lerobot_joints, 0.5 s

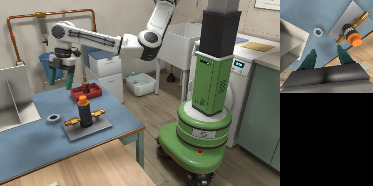R joints -46 63 71 86 -49 -93 -73, 915 38 998, 28 7 -96, -67 73 -14, 69. Torso joints 514. Camera 1069 933 1415, -46 -75 -48, -85 53 -1
{"j1.pos": -45.9, "j2.pos": 62.8, "j3.pos": 70.5, "j4.pos": 85.7, "j5.pos": -48.7, "j6.pos": -93.1, "j7.pos": -72.6, "grip.pos": 73, "t1.pos": 514.5}

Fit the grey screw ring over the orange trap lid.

{"j1.pos": -26.5, "j2.pos": 60.5, "j3.pos": 59.9, "j4.pos": 51.7, "j5.pos": -47.2, "j6.pos": -89.2, "j7.pos": -94.2, "grip.pos": 89, "t1.pos": 514.7}
